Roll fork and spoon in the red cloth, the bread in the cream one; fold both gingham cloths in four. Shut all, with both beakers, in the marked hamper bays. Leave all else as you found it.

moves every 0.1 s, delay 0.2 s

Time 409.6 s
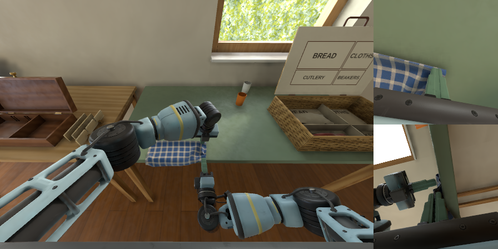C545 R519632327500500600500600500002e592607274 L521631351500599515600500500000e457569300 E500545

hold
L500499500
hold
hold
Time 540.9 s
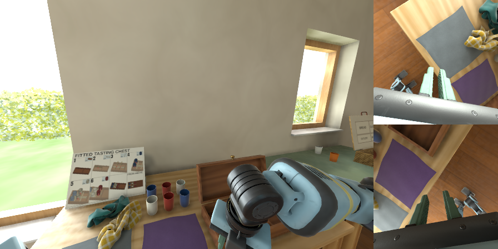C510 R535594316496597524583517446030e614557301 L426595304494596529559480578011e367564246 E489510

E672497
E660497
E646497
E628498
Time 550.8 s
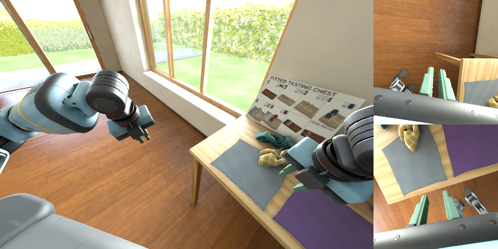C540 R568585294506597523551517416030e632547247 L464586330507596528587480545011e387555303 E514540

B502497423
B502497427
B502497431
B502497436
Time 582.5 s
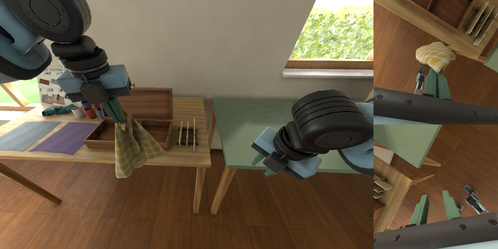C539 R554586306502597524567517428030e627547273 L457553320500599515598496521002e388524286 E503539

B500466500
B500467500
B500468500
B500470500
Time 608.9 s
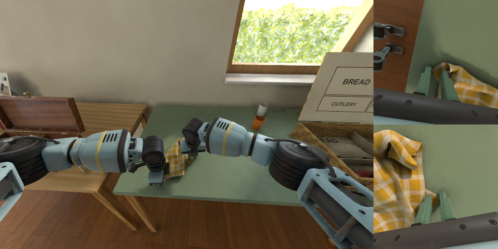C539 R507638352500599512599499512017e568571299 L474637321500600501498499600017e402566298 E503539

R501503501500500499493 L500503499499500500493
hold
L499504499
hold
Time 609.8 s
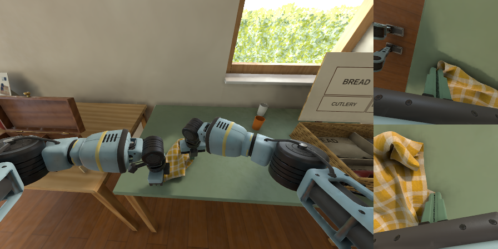C539 R507638352500599512599499512000e568571300 L474637321500600501498499600002e402566298 E503539

R501504501500500499500 L499504500
hold
hold
R502503501
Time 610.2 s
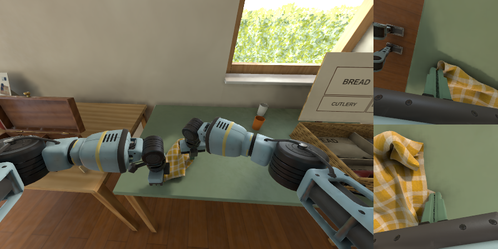C539 R507638352500599512599498513000e567571300 L474637321500600501498499600002e402567298 E503539

hold
L499503500
R501504501
hold
hold
R502503501 L500504500
hold
R501504501
hold
hold
L499503500
hold
L500504500
R502503501
hold
hold
R501504501 L499503500
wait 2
L500504500
hold
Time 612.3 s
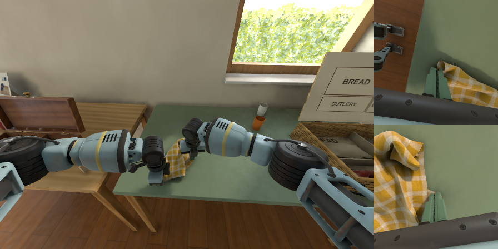C539 R507638352500599512599498513000e567571300 L474637321500600501498499600002e402567298 E503539

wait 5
R502503501 L499503500
hold
R501504501
L500504500
hold
hold
hold
hold
R501503501
L499503500
hold
R501504501
L500504500
hold
R502503501
hold
R501504501
hold
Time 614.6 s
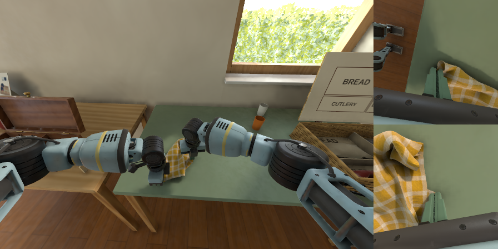C539 R507638352500599512599498513000e567571300 L474637321500600501498499600002e402567298 E503539

hold
R502499501
R502496501500500500530
R502494501501499507500
R502495500501498513500
R504498500500499510500
hold
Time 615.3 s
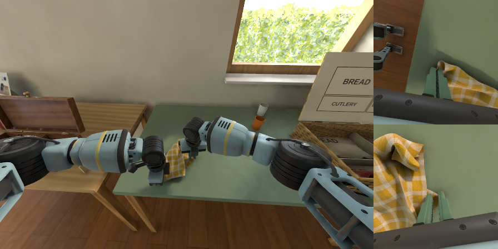C539 R507636352497599512599502513019e571571299 L474637320500600501498499600002e402567298 E503539

R499500501500500500500
hold
hold
R500501500
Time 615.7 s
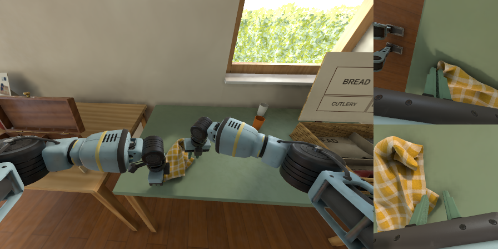C539 R508636352488599512598510514030e576572298 L474637320500600501498499600002e402567298 E503539

hold
hold
hold
R500501500
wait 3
R499504500
R498506499500500501500
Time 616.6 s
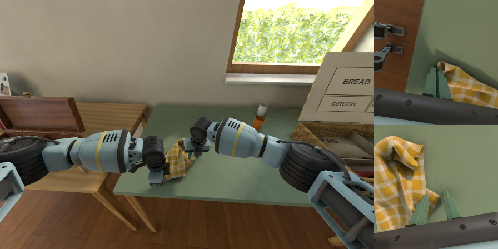C539 R508636352488599512598510514030e575572298 L474637320500600501498499600002e402567298 E503539

R498505499
hold
hold
hold
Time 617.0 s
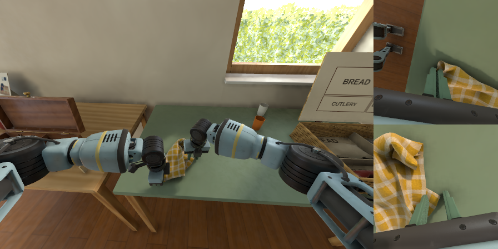C539 R507638352487598512598511514030e575573298 L474637320500600501498499600002e402567298 E503539

R500502500
R499503501
R499504501
R499504501500500500495
hold
R497504500500500501491
R497503500
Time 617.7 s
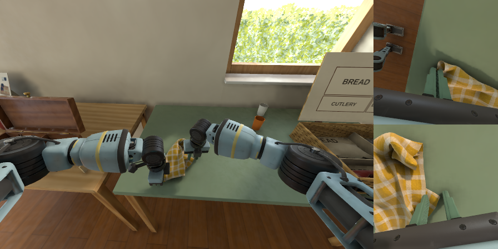C539 R507638352488598512598510514029e575573298 L474637321500600501498499600002e402567298 E503539

R496503500500500501494
R495503500
R496502500500500501492
R495502500500500501492
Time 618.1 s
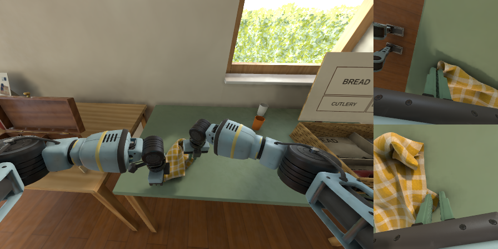C539 R507638352488598513599510514015e574573298 L474637321500600501498499600002e402567298 E503539

R496502500500500500495
R498503500
hold
hold
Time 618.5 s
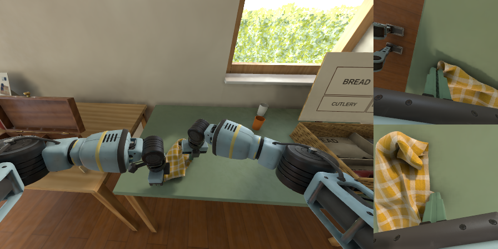C539 R505638352488598513598511514000e573573298 L474637321500600501498499600002e402567298 E503539

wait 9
R504499500499502501530 L498498500
R508494498499503502500 L498492499499500500500
R513486497498505504500 L498484499499500500495
R515480496498507505540 L498478499
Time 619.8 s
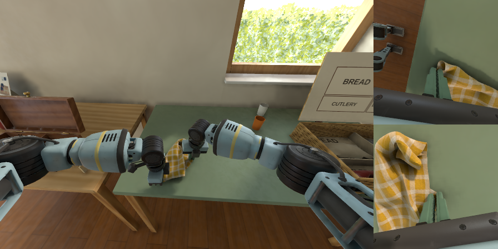C539 R506637351487598512599512512013e574573298 L473636320500600500498500600002e401566298 E503539

R516481495497508506500 L498476501
R514485494495509507500 L499478502499500500500
R513488493494510508500 L498478504
R511490492493511508500 L498477504
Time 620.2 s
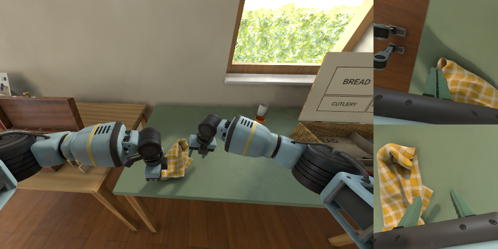C539 R512630349480597510598520501060e583572297 L473627320500600500498500600001e400563298 E503539

R511491491493512509500 L498477504
R511491491493512509500 L498478504e499486501
R511490492493512509500 L498477504
R511490492493511509500 L499477504
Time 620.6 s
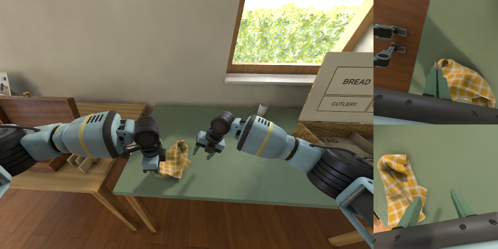C539 R517626346471595506594530485060e592573293 L472619322500600499498501600001e399558298 E503539

R511490492493511509500 L499477504
R511491492493511509500 L499478504
R510490492493512509500 L498477504
R511490492493512508500e519500488 L499478503500500499500
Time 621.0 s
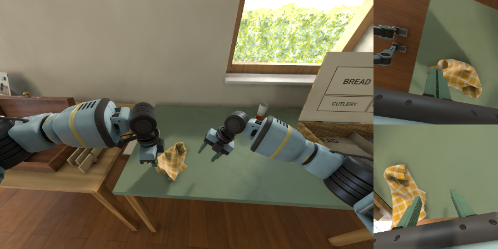C539 R522621342457590502584541463060e601574289 L471607323500600499498501600001e398552298 E503539

R511490492493511508500e519500487 L500477502500500498500
R511490493493511509500e518501486 L501477502500500497500
R511491493493512509500 L501478502499501497500
R511490493493512509500 L501477503500501497500
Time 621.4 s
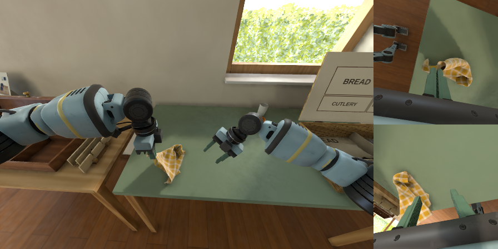C539 R526617339447585501572545447060e610575284 L471599324501600500498500600001e398548298 E503539

R508491492492510509500 L501477503500501498500
R505492493491509510500 L502476502500501497500
R501494494491507510500 L502478502
R499496495490506511500 L501478502500500497500e499487498
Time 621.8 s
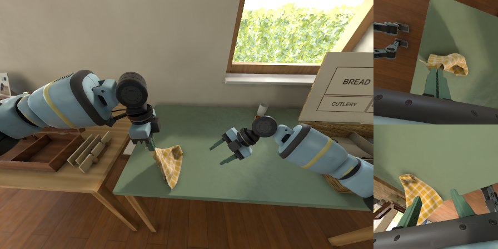C539 R531612336435576502553547429060e617576277 L471588326506600499500501600001e397544297 E503539

R498495495490506511500 L501477503500501497500e499488498
R498495494490506511500 L501477502499501497500e500492499
R498495494490506511500 L501476502499501497500e501490499
R498496494490506511500 L501477502500501497500e501491499
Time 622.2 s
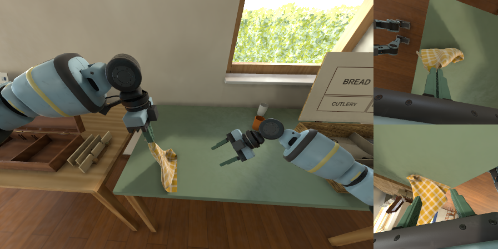C539 R531610334424565498538543418060e619579273 L472578327510600499501501600001e397540296 E503539

R498494495490506511500 L501476502
R498496494489506511500 L501478502500500497500
R498495495489506511500 L502476502500501497500
R498495495490505511500 L501477503500501497500
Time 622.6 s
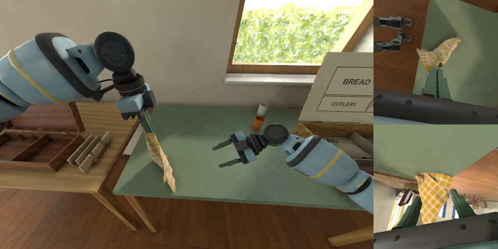C539 R530608331414551497524534409060e621583270 L472567327514599499502501600001e398536296 E503539

R499494495490505511500 L502477502500501497500
R499495495490506511500 L501477502500500497500
R498495496490506511500 L501477502500501497500
R498495495489506511500 L501477502500501497500e504489499
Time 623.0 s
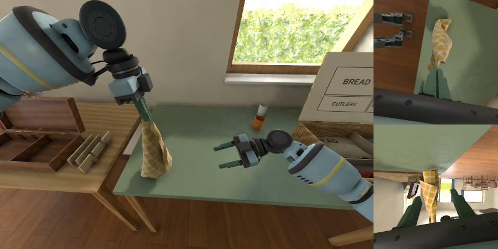C539 R529606329407536497511522403060e622587265 L473557328518598499503501600001e399533296 E503539

R499495496490506511500 L501477502500501498500e505487499
R500495496490506511500 L501477502500501498500e505488499
R500495497492505509500 L502481502500500497500
R499497498494503507500 L501487502
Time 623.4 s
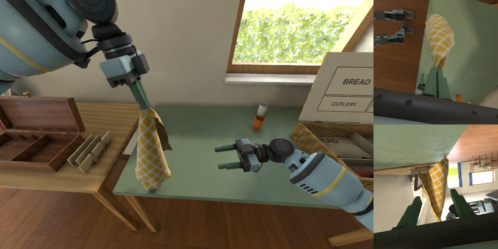C539 R529604327402520502500508400060e623591261 L473547329522598498505501600001e400528296 E503539

R499498499497502504500 L500493501
hold
L500500500500501500500
L500500500
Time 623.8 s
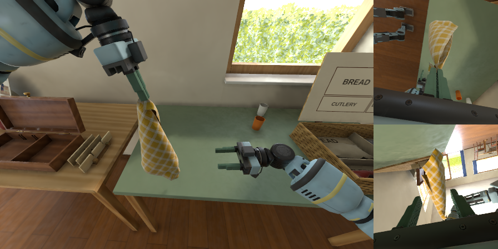C539 R528602327401512505495500400060e623594257 L474543330524597498504501600001e402526295 E503539

hold
hold
hold
hold
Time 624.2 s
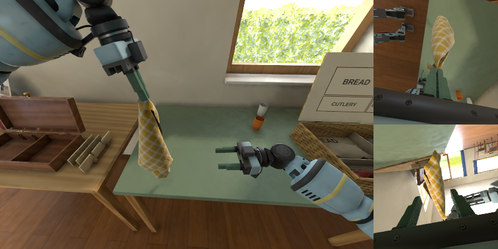C539 R529602327401512505495500400060e623594257 L474543330524597498505501600001e402526296 E503539

hold
hold
hold
hold
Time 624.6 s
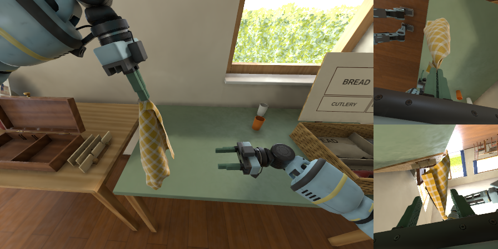C539 R529602327401512505495500400060e623594257 L474543330524597498505501600001e402526296 E503539

hold
hold
hold
hold
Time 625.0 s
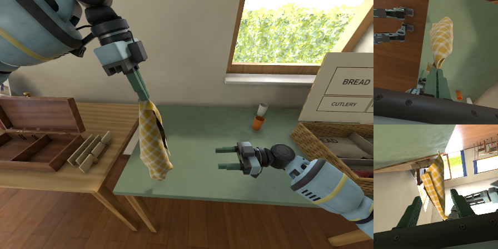C539 R528602327401512505495500400060e623594257 L474543330524597498505501600001e402526296 E503539

hold
hold
hold
hold
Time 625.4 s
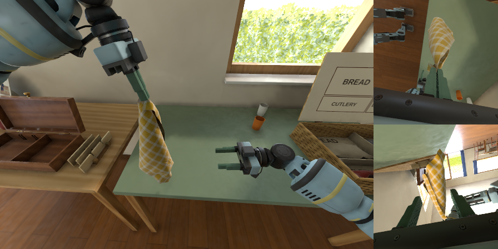C539 R528602327401512505495500400060e623594257 L474543330524597498505501600001e402526296 E503539

hold
hold
hold
hold
